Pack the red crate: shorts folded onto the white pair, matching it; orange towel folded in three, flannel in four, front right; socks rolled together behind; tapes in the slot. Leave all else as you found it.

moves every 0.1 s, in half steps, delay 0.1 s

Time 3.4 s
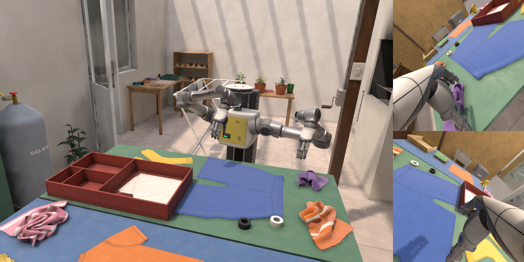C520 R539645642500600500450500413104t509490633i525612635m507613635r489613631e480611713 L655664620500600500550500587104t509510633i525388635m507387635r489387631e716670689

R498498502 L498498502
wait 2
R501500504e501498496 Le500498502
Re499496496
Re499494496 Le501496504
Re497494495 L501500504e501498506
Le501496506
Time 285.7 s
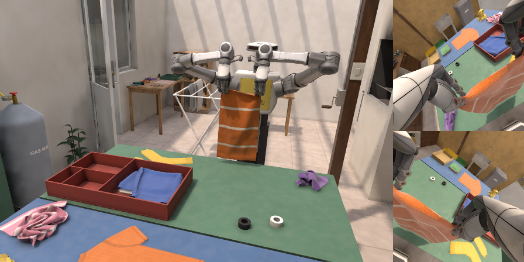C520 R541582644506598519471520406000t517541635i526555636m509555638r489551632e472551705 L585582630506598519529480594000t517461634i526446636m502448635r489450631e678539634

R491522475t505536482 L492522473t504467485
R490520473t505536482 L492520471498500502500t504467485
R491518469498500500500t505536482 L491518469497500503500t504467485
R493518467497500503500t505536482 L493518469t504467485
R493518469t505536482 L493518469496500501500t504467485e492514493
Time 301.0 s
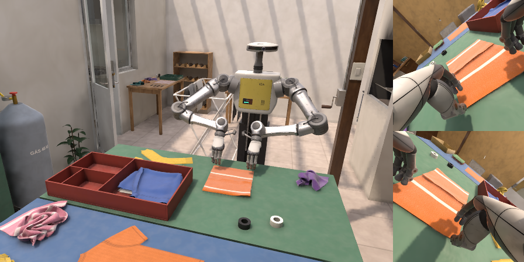C520 R536687635498600495471494404033t515526634i525575635m506575635r489575631e472630714 L582687621498600494530506595032t515473634i525425635m506425635r489425631e677622630

R502510500 L500510502
R502514500 L500514500
R502514502 L500514500502500500500
R502514502 L500514502
R500510502 L502510502
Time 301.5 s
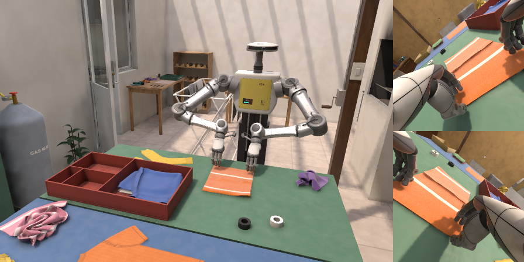C520 R537691635498600495471495404033t515526634i525575635m506575635r489575631e473632715 L582691621499600495530505595032t515473634i525425635m506425635r489425631e676624631

R500506500500502500500 L502508502
R500502500
R502500502
hold
hold
hold
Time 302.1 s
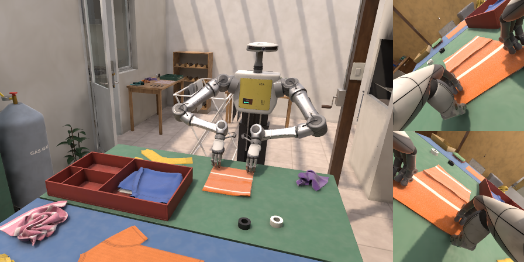C520 R537692635498600495470495405033t515526634i525575635m506575635r489575631e474633715 L582692621499600495530505595032t515473634i525425635m506425635r489425631e676625631

R500500502 L500500502
R500502502 L500502502
R500504502e499496496 L502504502
R502504502 L502504502
R502504500 L502504502
R502504502 L500504502
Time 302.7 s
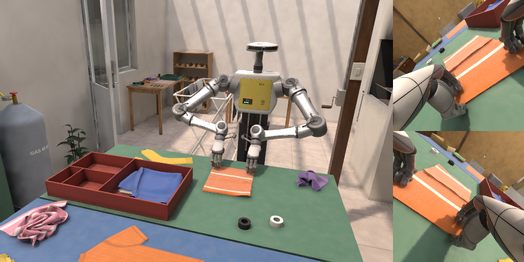C520 R537693635498600495470495405033t515526634i525575635m506575635r489575631e474633715 L582693621499600495530505595032t515473634i525425635m506425635r489425631e676626631

R500502502 L500504502500498500500
R500502502 L500504502
R500504502
R502504502 L502504502
R502504502 L502506502e500498498
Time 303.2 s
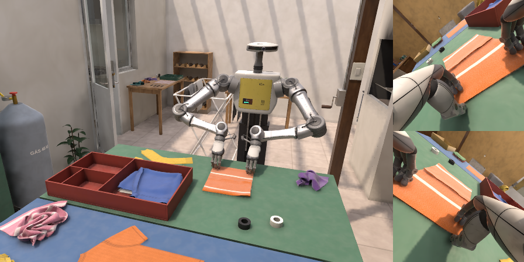C520 R537694635498600495470495405033t515526634i525575635m506575635r489575631e474634715 L582694621499600495529505596032t515473634i525425635m506425635r489425631e676627632

R500504502 L502506502
R500498502m501500500 L502498502m500501500
Rm501499500 Lt500501501
L500500500
hold
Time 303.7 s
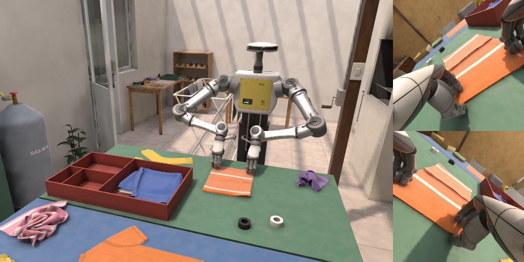C520 R537694635498600495470495405032t515526634i525575635m507574635r489575631e474634715 L582694621499600495529505596032t515474634i525426635m506426635r489425631e676626631

Li501500500m500500501
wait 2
Rm500500501
R500502502m499500501 Lt500500499m500499500
hold
L500502502
Rm500501500 Li499500500
hold
L502500502500500502500
Ri501500501
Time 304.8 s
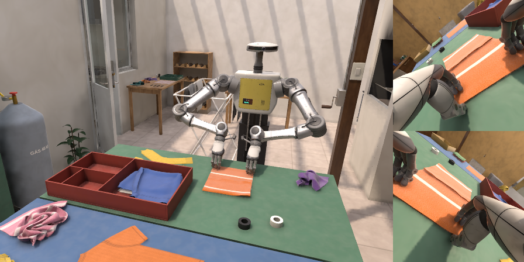C520 R537694635498600495470494405032t515526634i525575635m506574635r489575631e474634715 L582694621499600495529505596032t515474634i525426635m506426635r489425631e676626631

Rt500500501 L502502502500500500500
Lt500500501
Rt500502500i500496499m500497500r500497500 Lt500499500i500502500m500503500r500503500
Rt501505500i500493499m500495500r500496500 Lt501497500i500504500m500505500r500505500
R502502500500498500500t501506500i499493500m500495500r500496500 Lt501496500i500504500
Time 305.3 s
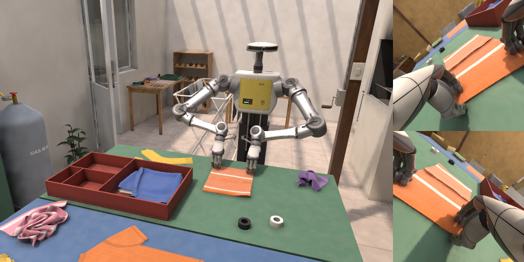C520 R537694635498600495470495405028t515528634i525571635m506572635r489572631e474634715 L582694621498600495529505596029t515473634i525427635m506428635r489427631e676626631

Rm500495500r500496500 Li500505500m500505500r500505500
R500500502500500500500t501505500i500494500m500495500r500496500 Lt500497500i500505500m500505500r500505500
Rt501505500i500493499m500495500r500496500 Lt501496500i500505500m500505500r500505500
R500502502t501505500i500493499m500495500r500496500 Li500505500m500505500r500505500
Rt501505500i500494500m500495500r500496500 L500504502t501496500i500505500m500505500r500505500
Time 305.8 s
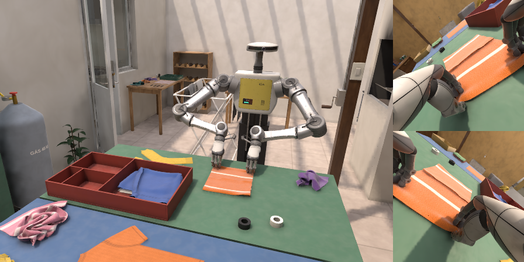C520 R537694635499600495471494405011t516536635i525563635m506564635r489566631e474634715 L582694621498600495529505596018t515468634i525434636m506433635r489435631e676626631

Rt501505500i500495500m500495500r500496500 Lt501496500i500505500m500505500r500505500
Rt501505500i500494500m500495500r500496500 Lt501496500i500506500m500505500r500505500
Rt501506499i500493499m500495500r500496500 L502502502t501496500i500506500m500505500r500505500
Rt501507499i500493499m500495500r500495500 Lt501496500i500506499m500505500r500505500
Rt501503499i499498499m500495500r500495500 L502504502t501496500i500507499m500505500r500505500
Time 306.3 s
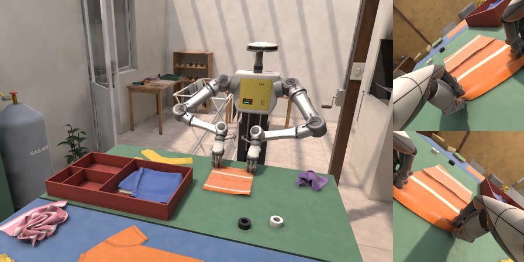C520 R537694635499600494471494405002t516539635i526556636m506557636r489560631e474634715 L582694621498600495529505596005t516463634i525442636m506442635r489443631e676626631

Rm500494500r500495500 Lt501495500m500505500r500505500
Rt501509498i498494498m500498499r500494500 Lt501494500i500505499m500505500r500504500
Rt503523493i498489496m500496497r500495500 Lt500498500i500501500m500503500
Rt504535485i496483492m499492494 L503506503t502485495i498508497m500504498
R500502502t505539481i494479490m499490494 Lt503472489i496515494m499508496
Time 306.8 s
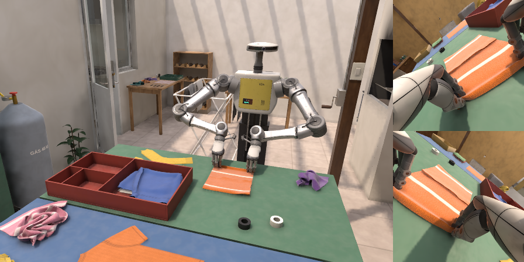C520 R537694635499600495471494405000t517540635i526555636m507555635r489552631e474634715 L582694621498600495529506596002t516463635i525445636m507445636r489448631e676626631

R500502502t505538482 L502504502t505462482i494521490m499511494
Rt505537482 Lt505463483
Rt505537482i493479490 Lt505463483
Rt505537482 Lt505463483
Rt505537482 Lt505463483
Rt505536483 Lt505463483
Rt505536483 Lt505463483
Rt505536483 Lt505463483
Rt505536483 Lt505463483
R500500502t505536483 L500502502t505463483
R500494500t505536483 L500496502t505463483
R498488498t505536483 L500490500t505463483
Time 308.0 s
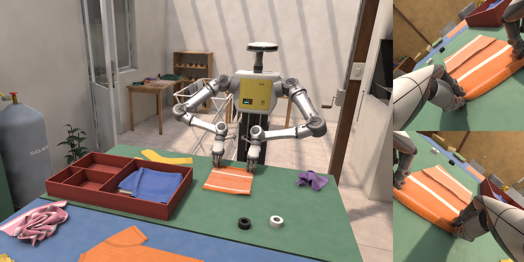C520 R537694635499600495471495405000t517541635i526556636m507556635r489551631e474634715 L582694621498600495529505596000t517461635i526446636m508445635r489449631e676626631

R498480498t505536483 L502482498t505463482
R500472498502500500500t505536483 L502472498t505463482
R499468494t505536483 L499466494502500498500t505463482
R498466490502500500500t505536483 L498466490t505463482
R497468488504500499500t505536483 L498468490504500499500t505463482e497470488
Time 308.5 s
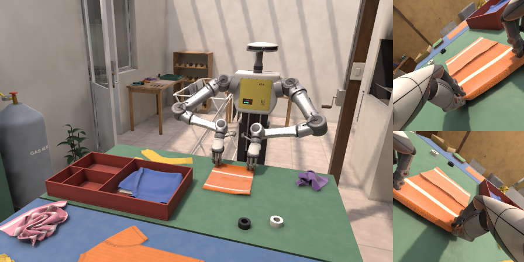C520 R536688634499600496471496404000t517542635i526556636m507556635r489551631e473630713 L582688620499600496529504596000t517461635i526446636m508445635r489449631e676622630

R497468488t505536483 L497470488t505463482
R497470486504500499500t505536483 L497468486504502499500t505463482
R495470485504500499500t505536483 L497470484t505463482
R494470481504500499500t505536483e499472478 L494470481504500499500t505463482
R493472479504500499500t505536483e499470478 L493474477506500499500t505463482
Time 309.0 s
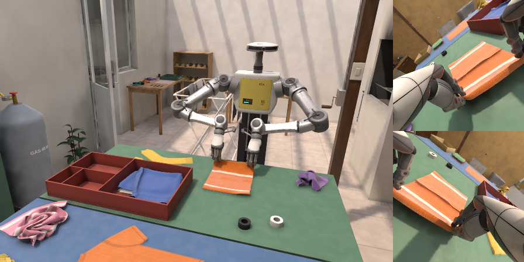C520 R535680630500600499471499404000t517542635i526556636m507556635r489551631e472624709 L580680616500600499530501595000t517461635i526446636m508445635r489449631e675616627

R493474477506500499500t505536483 L493472475505500497500t505463482
R493474475506500499500t505536483 L495476477503500497500t505463482
R493478477504500499500t505536483 L495478478504500499500t505463482
R496482482502500500500t505536482 L496482482504500499500t505463482
R497488486502500500500t505536482 L497488486t505463482
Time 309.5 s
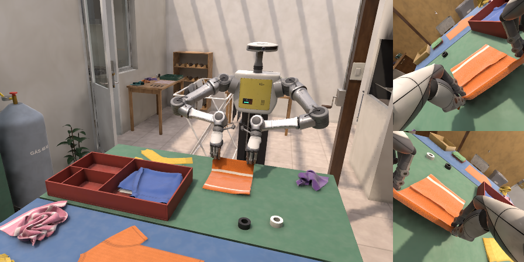C520 R533674623501600504471504404000t517542635i526556636m507556635r489551631e472618705 L578674609501600504530496595000t517461635i526446636m508445635r489449631e674610625

R498492492502500500500t505536483 L498492490502500500500t505463482
R500496498t505536483 Lt505463482
Rt505536483 Lt505463482
Rt505536482 Lt505463482
Rt505536482 Lt505463482
R500496500t505536483 L500496500t505463482
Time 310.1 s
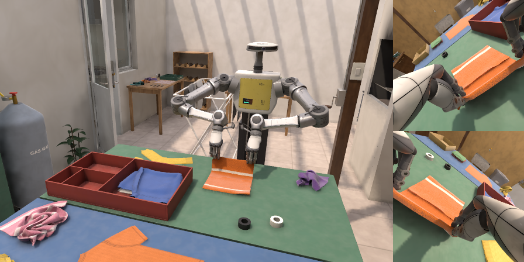C520 R532673621502600505471505404000t517542635i526556636m507556635r489551631e472617704 L578673608502600505529494595000t517461635i526446636m508445635r489449631e674609625

R499492496502500500500t505536483 L499492496t505463482
R498488490t505536483 L498488490502500500500t505463482
R497484484504500499500t505536482 L497484484504500499500t505463482
R493480479504500499500t505536482 L495480478506500499500t505463482
R492478473506500499500t505536482 L494478473506500499500t505463482e486474493
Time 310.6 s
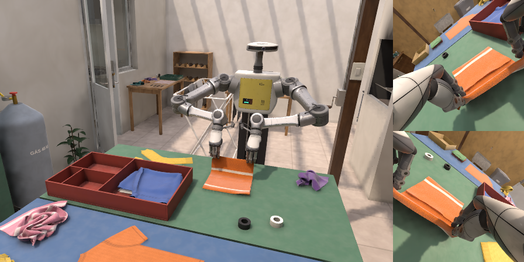C520 R531670618502600508471508405000t517542635i526556636m507556635r489551631e473615701 L577670604503600508529492595000t517461635i526446636m508445635r489449631e672606624

R492480471506502499500t505536483 L492478471506500499500t505463482
R494482471506500499500t505536483 L492480471506500499500t505463482
R494484471506500499500t505536483 L493484469506500499500t505463482
R491486469506500499500t505536482 L493488469506500499500t505463482
R491490469506500499500t505536482 L491490469506500499500t505463482
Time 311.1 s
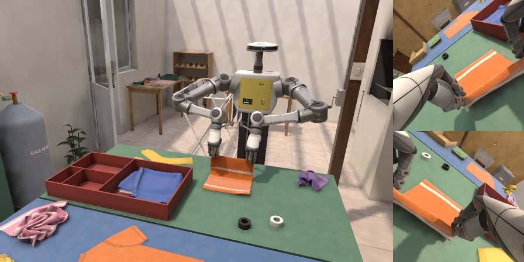C520 R529666610504599514471515405000t517542635i526556636m507556635r489551631e476610696 L574666596504599514529485595000t517461635i526446636m508445635r489449631e669601623

R491494469506500499500t505536482 L491492469506500499500t505463483
R492498471506500499500t505536482e517486474 L493496469504500499500t505463483
R491500469506500499500t505536483 L493500469504500499500t505463482m498511494
R491502469504500499500t505536483 L491504469506500499500t505463482
R491504469504500499500t505536482 L491506469506500499500t505463482
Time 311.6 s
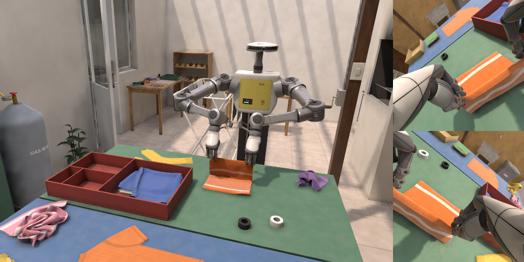C520 R526666601506598520471521407000t517542635i526556636m507556635r489551631e480608689 L572666587506598520529479593000t517461635i526446636m507445635r489449631e664600623

R489506470506500499500t505536482 L491506469503500497500t505463482
R491510469505500497500t505536482 L491508469503500497500t505463482
R492512471t505536482 L494512471504500499500t505463482
R493512475502502500500t505536482 L495512475504500499500t505463482e472500502
R496510480502500502500t505536482 L496510480t505463482
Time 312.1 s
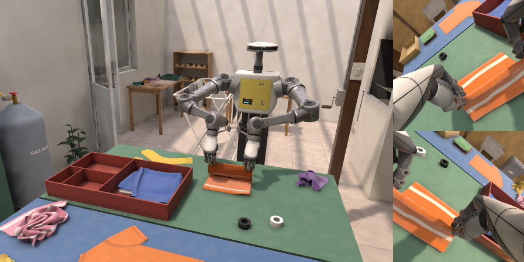C520 R524670593508597525471526408000t517542635i526556636m507556635r489551631e485608684 L569669579508596525528474592000t517461635i526446636m507445635r489449631e656600623

R497506486502500500500t505536482 L497506484502500500500t505463482
R498504492t505536482 L500506490t505463482
R499500496500500500500t505536482 Lt505463482
Rt505536482 Lt505463482
Rt505536482 Lt505463482
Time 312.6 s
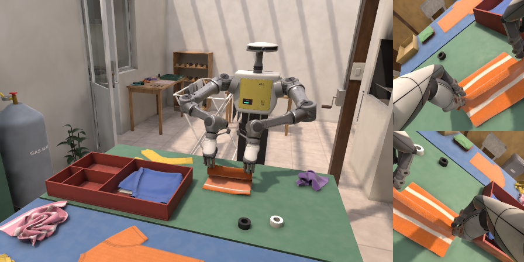C520 R523671590508596526472527408000t517542635i526556636m507556635r489551631e488608682 L569671576508596526528473592000t517461635i526446636m507445635r489449631e654601623

R501498504t505536482 Lt505463482
Rt505536482 Lt505463482
R500502500t505536482 L500502500t505463482
R499506496502500500500t505536482 L499506496502500500500t505463482
R498510492506500499500t505536482 L498510492504500499500t505463482
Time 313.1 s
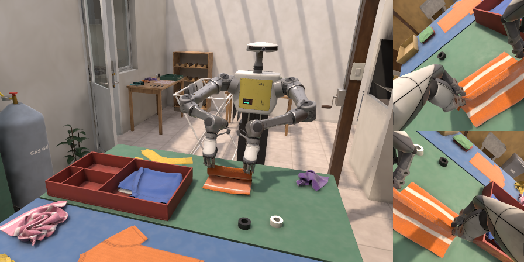C520 R523672590508596527472528408000t517542635i526556636m507556635r489551631e488609682 L568672576508596527528472592000t517461635i526446636m507445635r489449631e653601623

R497514488506500499500t505536482 L500512490506500499500t505463482
R497518486506500499500t505536482 L499516486505500497500t505463482
R497520484506500499500t505536482 L497520484507500496500t505463482
R497522484508500498500t505536482 L497522484508500498500t505463482
R497522486506500499500t505536482 L497524486506500499500t505463482
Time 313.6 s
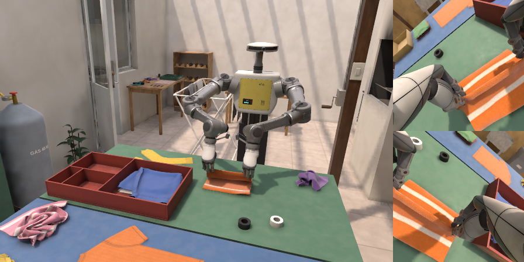C520 R522677586510594533472535410000t517542635i526556636m507556635r489551631e495610677 L567677572510594533528465590000t517461635i526446636m507445635r489449631e645604625

R497522486506500499500t505536482 L497524486505500497500t505463482
R497524488506500499500t505536482 L497522488505500497500t505463482
R496524489506500499500t505536482 L497522488506500499500t505463482
R496524489506500499500t505536482 L497524488506500499500t505463482
R498520490506500499500t505536482 L498522490503500497500t505463482
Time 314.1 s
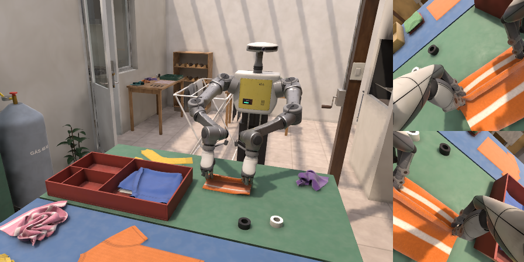C520 R521684582512591539473541413000t517542635i526556636m507556635r489551631e504612672 L566684568512591540527459587000t517461635i526446636m507445635r489449631e633608628

R499516494t505536482 L501518494503500497500t505463482
R499512496502500502500t505536482 L502512498t505463482
R500508500t505536482 L502506502500500500500t505463482
R502502502t505536482 L503502503t505463482
R501500504500500500500t505536482 Lt505463482
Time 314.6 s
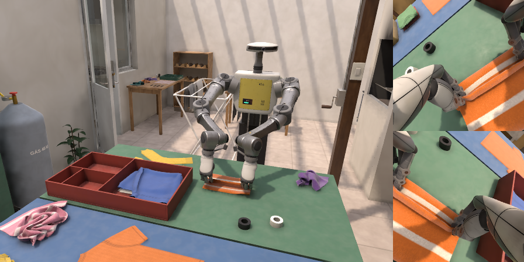C520 R520688580513590542473544414000t517542635i526556636m507556635r489551631e510613669 L566688565513590542526456586000t517461635i526446636m507445635r489449631e623610633

Rt505536482 L504496507t505463482
Rt505536482 Lt505463482
Rt505536482 Lt505463482
Rt505536482 Lt505463482
Rt505536482 Lt505463482
R501496506t505536482 Lt505463482
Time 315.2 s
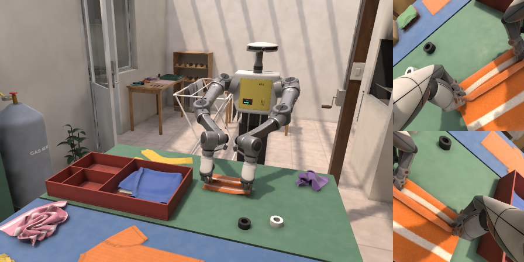C520 R520688580513590542473544414000t517542635i526555636m507556635r489551631e510614669 L565688565513590542526456586000t517461635i526446636m507445635r489449631e623610633

Rt505536482 Lt505463482
Rt505536482 Lt505463482
R501496504t505536482 Lt505463482
Rt505536482 Lt505463482
Rt505536482 Lt505463482
Rt504534484i494480491m499491495r500501500 Lt504466484i494518491m499510495r500499500
Rt502518492i497495498m500501498r500509501 Lt502481492i497505497m500499498r500491501
Rt498495498i500511499m500512499r500517501 Lt499503498i500488500m500485500r500483501
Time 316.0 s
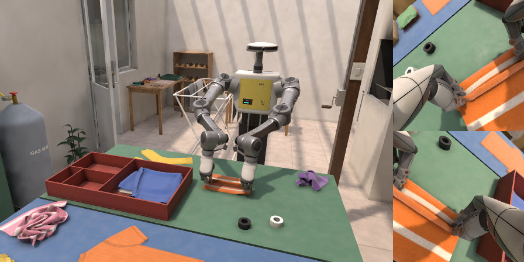C520 R520688580513590542473544414000t517542635i526556636m506556635r489552631e510613669 L565688565513590542526456586000t517460635i526446636m507445636r489448631e623610633

Rt497483499i500518499m500516500r500521501 Lt498515500i500482501m500479501r500481500
Rt497480500i499518499m500516500r500513500 Lt497518500i499480499m499482500
Rt498486501m500510501r500509499 Lt498513501i499487500m500492500r500491499
Rt499496501i499504500 Lt499504500i499495499r500495500
hold
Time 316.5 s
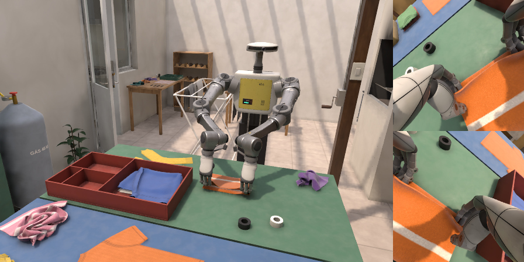C520 R520688580513590542473544414036t514524634i525577636m507576635r489575632e510613669 L565688565513590542526456586037t514476634i525423636m507423635r489426631e623610633

Rt500502500 Lt500499500i500501500
Lr500499500
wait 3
R502492502498500500500t500499500r500501500 L506490507498500500500t500501500i500499500m500499500r500499500
R502486500494500501500i500501500m500501500 L505484505496500501500i500498500r500498500
R501480496490500502500t499495500i500504500m500505500r500505500 L504480501492500502500t499505500i500495500m500495500r500495500
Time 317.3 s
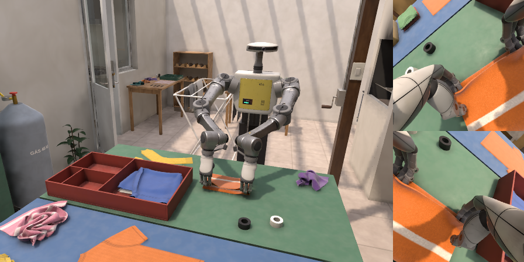C520 R520687580513590541473543414035t514525634i524577636m507576635r489577631e509613669 L565687565513590541526457586036t514475634i525423636m507423636r489423632e626609631

R501478496489500504500t500499500i500501500m500501500r500501500 L504476499489500504500t500501500i500499500m500499500r500499500
R501474496485500505500t500497500i500503500m500503500r500503500e479490509 L504474499485500505500t499504500i500497500m500497500r500497500
R502474498481500506500t499496500i500504500m500504500r500504500 L504474501481500506500t499504500i500496500m500496500r500496500
R500474498479500507500m500505500 L502474502479500507500e546490486
R500478502477500505500r500503500 L502478502477500509500e542492487
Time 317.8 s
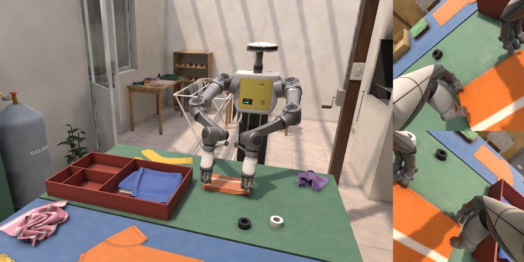C520 R520681577508596528471529409046t514520634i525582636m507582635r489582631e500611674 L565681564509596527528471592047t513481634i525417636m507417636r489417632e640606626

R501482504477500505500 L502482502477500509500
R501488504480500504500 L503486503481500508500
R503492503485500505500 L503490503485500505500
R503494503489500504500 L503494503489500504500
hold
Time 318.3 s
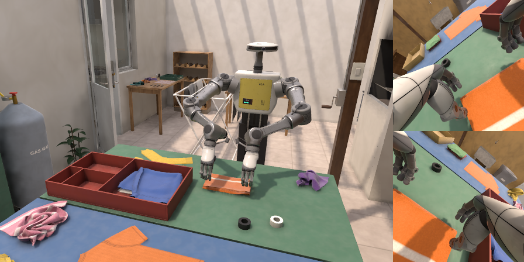C520 R520678577503599510470510405049t513518634i525583636m507584635r489584631e493614680 L565678563503599509529490595050t513482634i525416636m507416636r489416632e650606624

hold
hold
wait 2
R502498502
hold
hold
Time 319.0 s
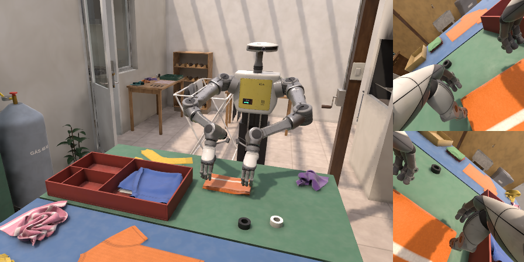C520 R520678576502600509470509405049t513518634i525583636m507584635r489584631e493614680 L565678563502600509529491595050t513482634i525416636m507416636r489416632e650606624

hold
R500502502 L501502504
R503506503498500500500t500499500i500501500 L499506504
R503512503 L498512502
R503516503 L498518502
R503522503 L499522504
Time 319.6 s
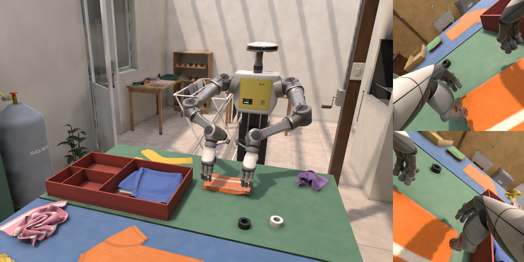C520 R520681577502600508470508405050t513518634i525584636m507584635r489584631e493615680 L565681563502600509529491595050t513482634i525416636m507416636r489416632e649608625

R503524503m500501500r500501500 L499524504t500501500i500499500r500499500
R501526504 L499526504
R503526503 L497526505
R503522503500498498500 L497522505
R503518503 L499518504
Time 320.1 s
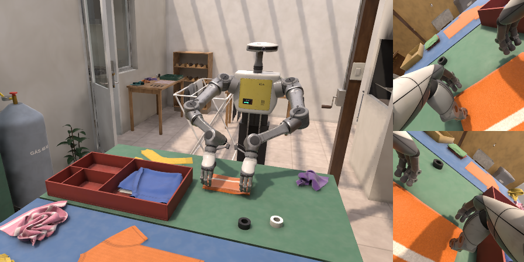C520 R520688577503600508471509405051t513518634i525584636m507585635r489585631e495620680 L564688564503600509529491595051t513483634i525415636m507416636r489415632e646613627

R501512504498500500500 L501514504
R503508503 L500508502
L500502502
R502500502
hold
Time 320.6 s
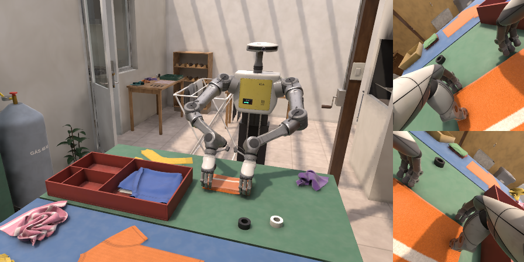C520 R520691577503600508471508405051t513518634i525584636m507585635r489585631e496621681 L563690564503600509529491595051t513483634i525415636m507416636r489415632e646614627

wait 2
R501500504 L502500502
R501502504 L502504502
R500502502 L501504504
R502502502 L501504504
R502504502 L503504503
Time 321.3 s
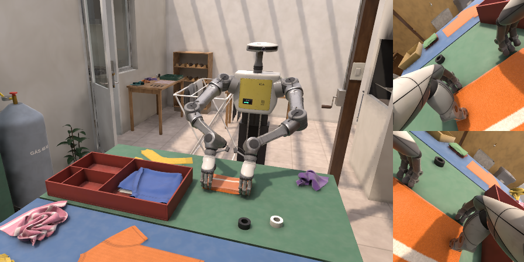C520 R520691577503600508471508405051t513518634i525584636m507585635r489585631e496622681 L563692564502600509529491595051t513483634i525415636m507416636r489415632e645615628

R501504504 L502502502
R501504504 L502502502
L502504502
R502502502 L503504503
R502504502 L503502503
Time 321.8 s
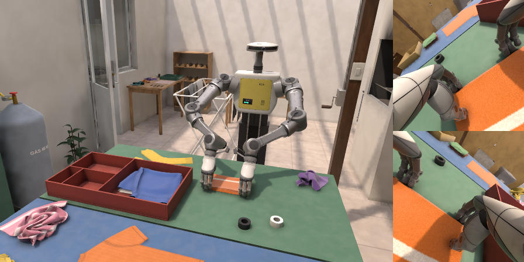C520 R520693577503600508471508405051t513518634i525584636m507585635r489585631e496623681 L563693564503600509529491595051t513483634i525415636m507416636r489415632e645616628

R502504502 L502504502
R501504504502500500500t500499499 L500504502
R501504504 L501504504
R502506502 L501506504498502500500e488502501
R502506502 L500508502
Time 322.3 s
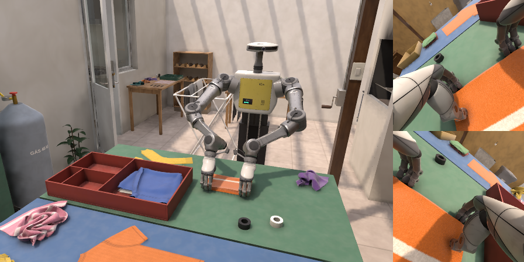C520 R520694577503600509471509405051t513518633i525584636m507585635r489585631e497623680 L563694564503600508529491595051t513483634i525415636m507416636r489415632e644616628

R500496502 L502498502500500500500m500499500
hold
Rt500499501
Rt500499501
hold
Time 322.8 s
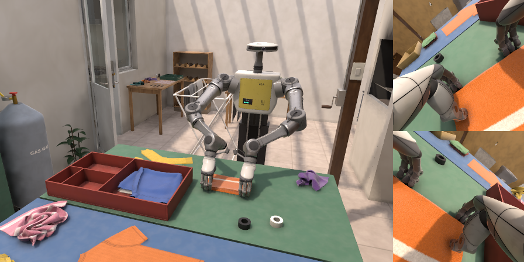C520 R520694577503600509471509405051t513517634i525584636m507585635r489585631e497623680 L563694564503600509529491595052t513483634i525415636m507415636r489415632e644616628

Lt500499500
hold
R502502502 L501502504
hold
R501502504 L503504503
R501502504
hold
R502504502
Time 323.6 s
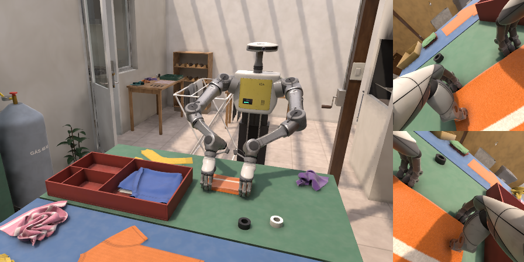C520 R520694577503600509471509405051t513517634i525584636m507585635r489585631e497623680 L563694564503600509529491595051t513483634i525415636m507415636r489415632e644616628

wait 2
Ri500499500m500499500r500499500 Lt500499500i500501500m500501500r500501500
Rt501504500i500495500m500495500r500496500 L500504502t501496500i500504500m500505500r500505500
Rt501505500r500495500 Lt501495500i500505500m500506500
Ri500494500m500495500r500495500 Li500505500m500506500r500506500
Rt501505500i500496500m500495500r500495500 Li500505500m500505500r500505500
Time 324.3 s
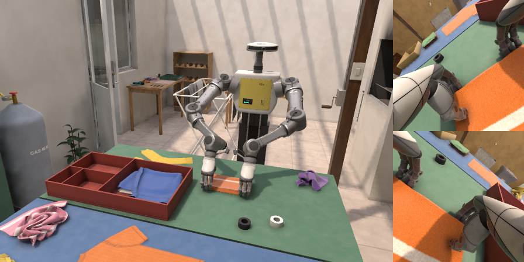C520 R521694577503600509471509405045t513519634i525580636m507580635r489581631e497623680 L563694564503600509529491595046t513482634i525420636m507420636r489419632e644616628

R500504502 Lt501495500
Rt501505500
Rt501506500 Lt501494500
hold
Rt501511498i500494499m500496499r500496500 Lt500496500i500501500m500501500
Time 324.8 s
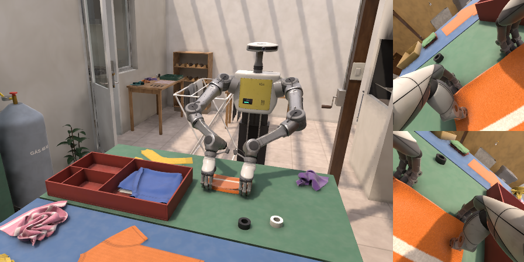C520 R521694577503600509471510405041t513520635i525577636m507576636r489577631e497623680 L563694564503600509529491595041t513481634i525423636m507424636r489424632e644616628

Rt502521495i499488497m500493498r500493500 Lt501486497i499508498m500505498r500504500
Rt502523495i499487497m500493498r500493500 Lt502476495i499513497m499508498r500507500
Rt501514497i500493498r500495500 L502502502t502477495i499512497
Rt501518494i499490497m499493498r500496500 Lt502474492i499514496m500508498r500505500
Rt502523491i499487496m499491498r500496500 L502504502t502477491i499513496m500509498r500505500
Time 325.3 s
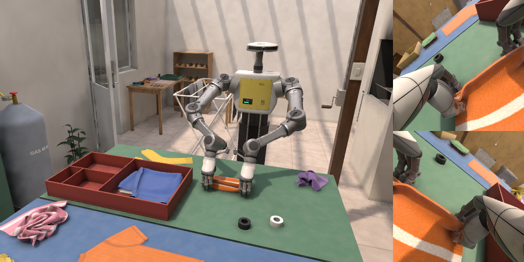C520 R521694577503600509471509405016t516535632i524566633m507570634r489569631e497623680 L563694564503600509529491595014t516463631i524435633m506431634r489430632e644616628

Rt502523491i499487496 Lt501479492i499512497m500508498r500505500
Rt501522492i499487496m500493498r500497500 Lt501478491i499512496m500508498r500505500
Rt502522491i498487496m500493498r500496500 Lt502477491i498512496m500508498r500504500
Rt502523491i498486496m500492498r500496500 Lt502476490i498513496m500509498r500504500
Rt502523490i498485495m500491498r500497500 Lt502476490
